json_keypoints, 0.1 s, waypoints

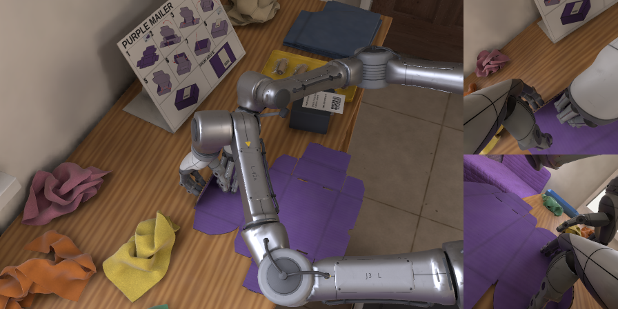R 681 36 796, 2 4 -100, 1 100 4, 104, tips 9 -11 133, 25 113 135, 7 112 135, -12 113 131. L 712 139 845, -42 0 -91, -91 0 42, 60, tips 12 -13 134, 25 -89 136, 6 -90 135, -11 -88 131. Base. Camera 364 771 1832, 27 -58 -77, -91 -42 -1
{"right": {"points": [679.0, 31.3, 915.6, 680.5, -25.9, 793.4, 681.3, 97.7, 798.2], "thumb": [8.6, -11.1, 132.7], "index": [24.9, 112.6, 134.8], "middle": [7.1, 112.4, 135.4], "ring": [-11.9, 113.1, 131.3]}, "left": {"points": [761.9, 139.2, 954.3, 675.4, 139.1, 861.9, 748.2, 138.9, 828.5], "thumb": [12.5, -13.2, 133.9], "index": [25.5, -89.2, 135.6], "middle": [6.3, -89.6, 135.1], "ring": [-11.4, -87.5, 130.8]}, "base": [0.0, 0.0, 0.000]}

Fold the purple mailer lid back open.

{"right": {"points": [681.3, 32.2, 902.4, 679.8, -27.0, 781.1, 682.3, 96.6, 783.8], "thumb": [9.5, -6.7, 134.4], "index": [24.9, 112.2, 134.9], "middle": [3.1, 114.5, 136.5], "ring": [-11.4, 113.0, 131.4]}, "left": {"points": [785.2, 137.1, 963.8, 693.9, 138.5, 874.2, 774.4, 137.8, 836.3], "thumb": [11.4, -5.5, 133.9], "index": [24.4, -92.1, 135.7], "middle": [7.0, -94.2, 134.8], "ring": [-11.4, -96.6, 131.5]}}
